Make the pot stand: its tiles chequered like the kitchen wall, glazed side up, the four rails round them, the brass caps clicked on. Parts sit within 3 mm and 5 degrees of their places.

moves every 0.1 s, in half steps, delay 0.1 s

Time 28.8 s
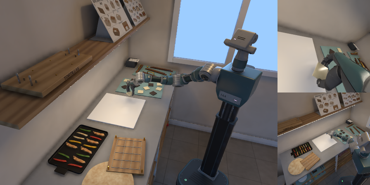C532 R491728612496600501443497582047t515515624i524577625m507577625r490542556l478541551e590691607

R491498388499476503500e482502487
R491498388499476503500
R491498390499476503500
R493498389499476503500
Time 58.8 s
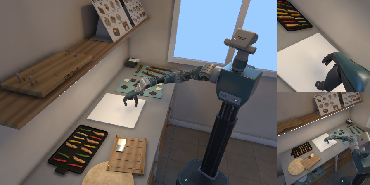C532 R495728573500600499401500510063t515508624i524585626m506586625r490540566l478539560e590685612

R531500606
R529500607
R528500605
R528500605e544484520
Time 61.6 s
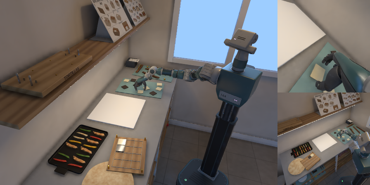C532 R513738648500600500400500509063t515508624i524585626m506586625r490540566l478539560e615685620

hold
hold
R503506497
R502514495
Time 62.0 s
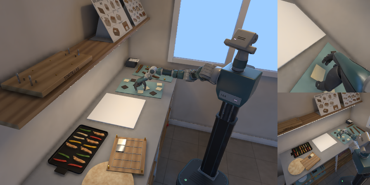C532 R513738648500600500400500509063t515508624i524585626m506586625r490540566l478539560e615685620

R502520495500498500500
R502520495
R502516495
R500508496
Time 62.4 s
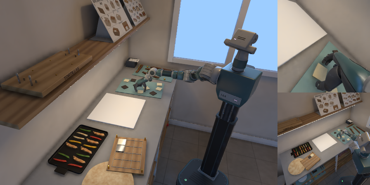C532 R514742648500600500400500508063t515508624i524585626m506586625r490540566l478539560e615687619

hold
hold
R501502497
hold
R501502497
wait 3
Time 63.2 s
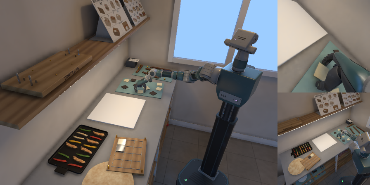C532 R513743648500600500400500508063t515508624i524585626m506585625r490540566l478539560e615687618

hold
R500500496t500503500i500499499m500498500
R500498496t500506500i500496499m500495500
Ri500495500
Rt500505500i500494500m500495500
Rt500504500i500495500m500495500
R501498497t500504500i500495500m500495500
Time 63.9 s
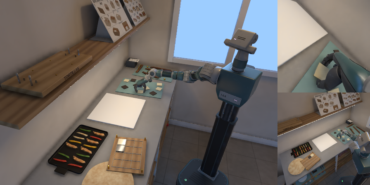C532 R513743647500600500400500508052t515513624i524580625m506580625r490540566l478539560e615687618

Rt500499500i500500501m500501500
Rt500505500i500499500m500499500r500500499l500500499
Rt500511499i500496499m500497499r500500497l501500498
R500496496t501514498i499494499m500494499l501501497
R500486494r500500497
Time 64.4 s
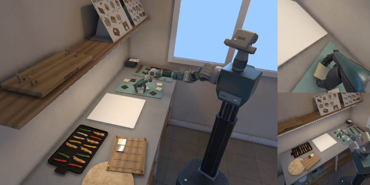C532 R514743647500600500400500508050t515514624i524578625m506579625r490540566l478539559e615687618

R498472488t501513498i499492499m500492498r500500497l501500497
R496456478r500500497l500500498
R495444463r500500497l500500498
R490442438498500501500m500493499r500500497l500500498
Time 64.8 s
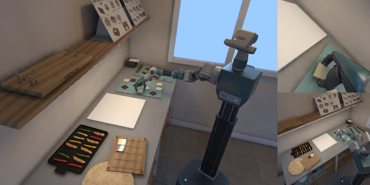C532 R513738645500600500400500508047t515515624i523578625m506578625r490540561l479539555e616686619

R484450412e498508494
R480468394498500501500r500501498l500501498e490530480
R480484388
R479494386499500503500
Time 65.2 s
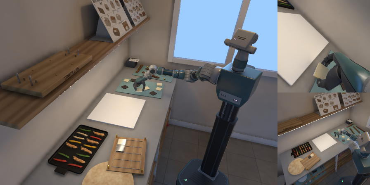C532 R510728629499600499400499509047t515515624i523578625m506578625r491540558l479540553e617687618

R479498386r499501499l500501499
R479500386498500501500
R479498386498500501500
R479498386496500501500r500501499l500501499
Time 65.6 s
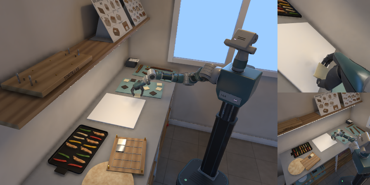C532 R506728605498600499400498509047t515515624i523578625m506578625r490541557l478541552e613692614

R479498386
R479498386499500503500
R481498385499500503500
R481498385497498503500
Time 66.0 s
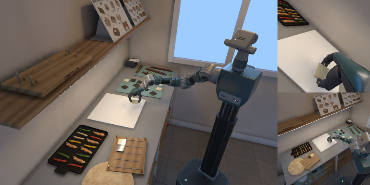C532 R501728581497600497401497510047t515515624i523578625m506578625r490542556l478542551e604697609

R482498387
R482498387498500501500e440508460
R480498388499500503500e438506455
R480500388497500503500e442508447
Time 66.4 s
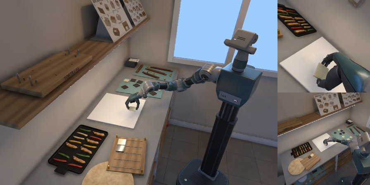C532 R497728557495600496401495509047t515515624i523578625m506578625r490542556l478542551e593700600

R482498387
R483496387
R483496387499500503500
R482498389497500503500
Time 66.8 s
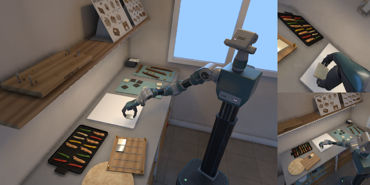C532 R492728533494600495401494510047t515515624i523578625m506578625r490542556l478542551e580702587

R482498389
R482496389497500503500
R484496389
R484498389
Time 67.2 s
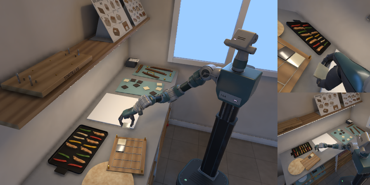C532 R488728509492599494401493510047t515515624i523578625m506578625r490542556l478542551e572704568

R482498387499500503500
R482496389497500503500
R483496391
R486500399499500503500
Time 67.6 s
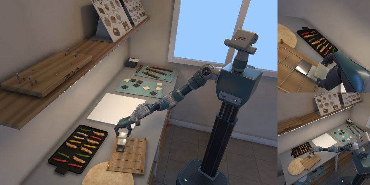C532 R484728485491599493401492510047t515515624i523578625m506578625r490542556l478542551e567703546

R487504409
R490510427499500503500
R493514441
R496520455
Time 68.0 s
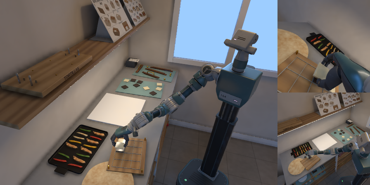C532 R480729465490599492401491511047t515515624i523578625m506578625r490542556l478542551e565698528

R496518467499500503500
R499516481
R503514490
R503510497
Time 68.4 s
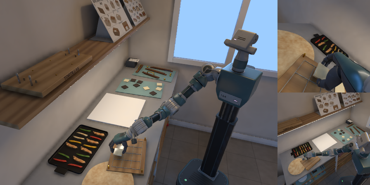C532 R479734457489599492401490511047t515515624i523578625m506578625r490542556l478542551e565695521

R502506499
R503504501
hold
hold
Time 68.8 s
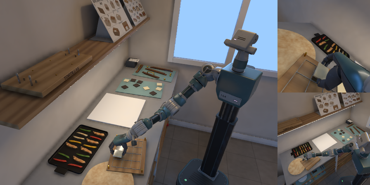C532 R479736457489599492401490511047t515515624i523578625m506578625r490542556l478542551e565695520

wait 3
R503498503
hold
R505496502
hold
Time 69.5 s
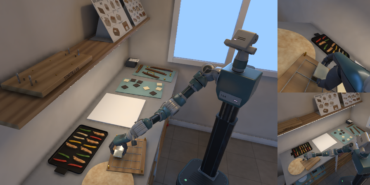C532 R479736457489599492401490511047t515515624i523578625m506578625r490542556l478542551e565696521

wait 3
R503498501
hold
hold
R503510501
R504520499
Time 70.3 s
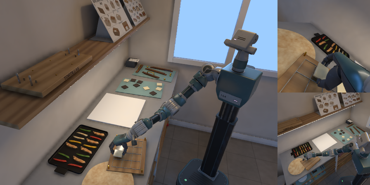C532 R479736457489599492401490511047t515515624i523578625m506578625r490542556l478542551e565696521

R504518499
R504510500
R506504504
R508500505
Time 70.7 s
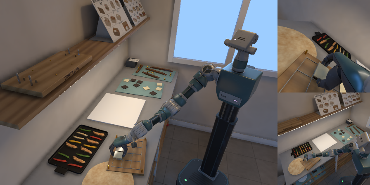C532 R479740457489599492401490511047t515515624i523578625m506578625r490542556l478542551e566696521

R511500507
R511498507
hold
hold
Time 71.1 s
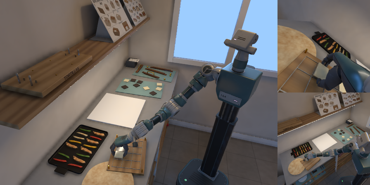C532 R480740458489599491401490511047t516516624i524578625m506578625r490542556l478542551e567698522

hold
Rt500506500i500496500m500496500
Rt500499500i500499500m500499500
Ri500501500m500501500
Rt500498500i500501500m500501500
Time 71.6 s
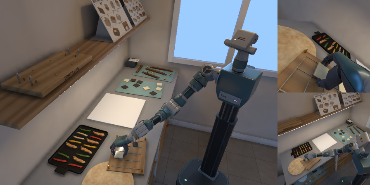C532 R480740458489599491401490511049t516515624i524579625m507579626r490542556l478542551e567698522

Rt500498500i500502500m500502500
Rt500497500i500502500m500502500
Rt500495500i500505500m500506500r500500503l500498503
Rt499496500r500499503l500499503
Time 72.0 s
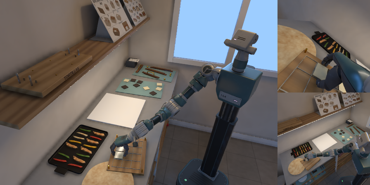C532 R480740458489599492401490511054t516512624i524581625m507581626r490542556l478542551e567698522

Rm500503500r500498507l500499503
Rr500499505l501498504
Rr500500504
Rr500500502l501499503
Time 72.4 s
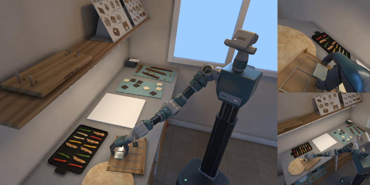C532 R480740458489599492401490511062t515509624i524585625m507586626r490540562l478540555e567698522

Rr500500502
Rr500500502l500500502
hold
R503492503e491494505
R505480507
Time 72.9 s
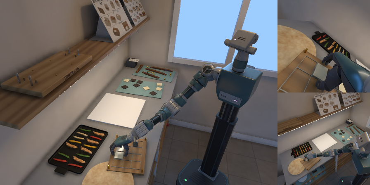C532 R480740458489599492401490511062t515508624i524585625m507586626r490540566l478539559e567698522

R508464516
R516454530499502498500
R520452554501506497500
R529460579501510497500
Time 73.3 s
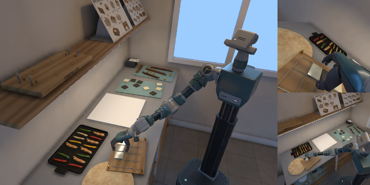C532 R482732463489599492401490512062t515508624i524585625m507586626r490540566l478539559e566699527

R536476597502510499500
R540488607501510497500
R539496609501512497500
R538498608501514497500
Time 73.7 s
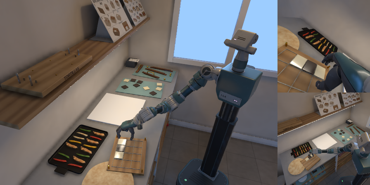C532 R489728484490599493402491519062t515508624i524585625m507586626r490540566l478539559e568705543

R540500607501514497500e526512588
R540502609503512497500
R539502609503514497500
R540500609501514497500
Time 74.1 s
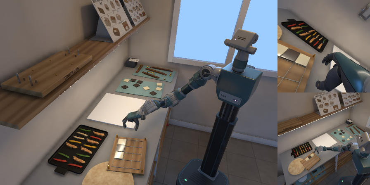C532 R496728504490599495404492527062t515508624i524585625m507586626r490540566l478539559e574708562

R540500607501514497500
R540500609503514497500
R539500609503514497500e547494574
R540500607501514497500e552492570
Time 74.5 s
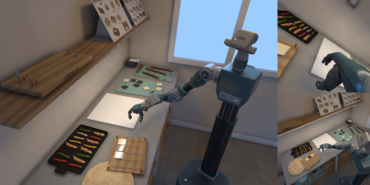C532 R505728530492600497408494538062t515508624i524585625m507586626r490540566l478539559e584709579

R540500607501516497500e558492564
R540500607501516497500e563490555
R540498607501514497500
R540500607503514497500
